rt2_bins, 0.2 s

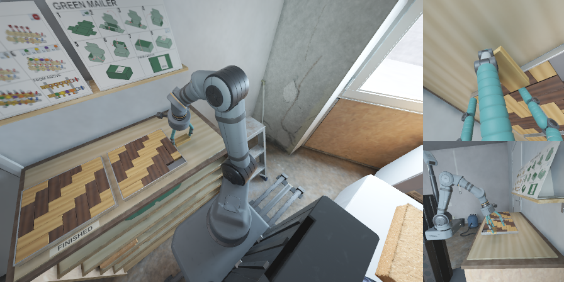R 547 -75 91, 36 -1 -93, -93 0 -36, 104. Base. Camera 2 120 659, 52 -41 -75, -62 -79 0

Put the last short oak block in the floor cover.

0 101 156 127 128 128 128 67 128 128 128
